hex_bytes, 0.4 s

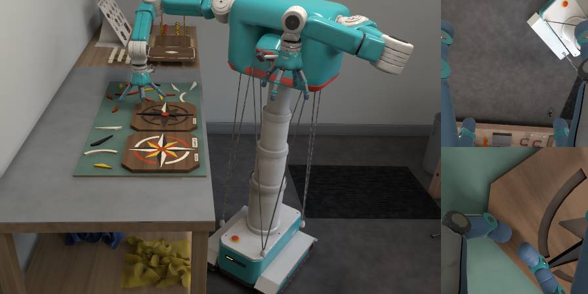R -286 742 1650, 4 100 1, 28 0 -96, 13, tips 0 -13 112, 93 0 111, 0 13 112, -93 0 112. L 225 500 1238, 0 100 0, -82 0 57, 126, tips 0 73 123, 73 0 123, 0 -73 123, -73 0 123. Base. Camera 793, 3 50 87, 100 -5 0

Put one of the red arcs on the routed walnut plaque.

70140E7F480C7B3700E52800800800800800800800800800800800800800800800800800800000800800800800800800800800800800800800800800800
